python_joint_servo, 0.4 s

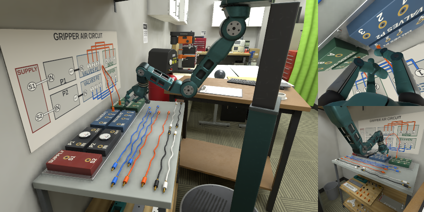R joints -23 26 92 -18 -110 -27, 589 182 954, 63 26 -73, 43 67 61, 27, tips 0 29 107, 16 9 152, -16 9 152. Torso joints 735. Base. Camera -162 966 1350, 52 -78 -36, -83 -56 0
arm.servo_j([-0.403, 0.446, 1.601, -0.316, -1.923, -0.475])
arm.gripper.move(0.027)
arm.move_thumb(0.000, 0.029, 0.107)
arm.move_index(0.016, 0.009, 0.152)
arm.move_middle(-0.016, 0.009, 0.152)
torso.move(0.735)
base.move(0.000, 0.000, 0.000)

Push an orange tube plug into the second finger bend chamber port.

arm.servo_j([-0.441, 0.386, 1.715, -0.655, -1.970, -0.941])
arm.move_index(0.016, 0.009, 0.153)
arm.move_middle(-0.016, 0.009, 0.153)
